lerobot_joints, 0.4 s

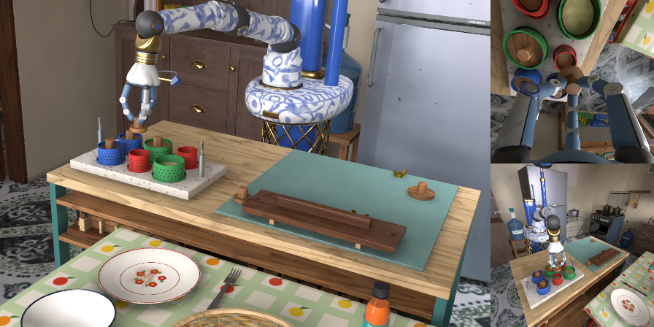R joints 3 69 -37 29 36 78 -9, 736 -142 181, 16 -3 -99, 97 -20 16, 21, tips 0 -18 146, 17 9 146, -16 10 146. Torso joints 567. Base. Camera 2034 784 698, -84 -39 -38, -44 90 6
{"j1.pos": 3.3, "j2.pos": 69.5, "j3.pos": -37.1, "j4.pos": 29.0, "j5.pos": 36.0, "j6.pos": 77.6, "j7.pos": -9.0, "grip.pos": 15, "thumb_x.pos": 0.0, "thumb_y.pos": -17.7, "thumb_z.pos": 146.4, "index_x.pos": 16.5, "index_y.pos": 9.5, "index_z.pos": 146.3, "middle_x.pos": -15.8, "middle_y.pos": 9.7, "middle_z.pos": 145.9, "t1.pos": 566.7, "forward.pos": 0.0, "left.pos": 0.0, "turn_left.pos": 0.0}

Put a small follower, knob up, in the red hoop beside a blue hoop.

{"j1.pos": 1.9, "j2.pos": 71.3, "j3.pos": -35.8, "j4.pos": 35.6, "j5.pos": 36.3, "j6.pos": 69.7, "j7.pos": -10.6, "grip.pos": 4, "thumb_x.pos": 0.0, "thumb_y.pos": -8.1, "thumb_z.pos": 142.4, "index_x.pos": 3.6, "index_y.pos": 1.5, "index_z.pos": 139.5, "middle_x.pos": -5.1, "middle_y.pos": 4.5, "middle_z.pos": 140.7, "t1.pos": 566.7, "forward.pos": 0.0, "left.pos": 0.0, "turn_left.pos": 0.0}
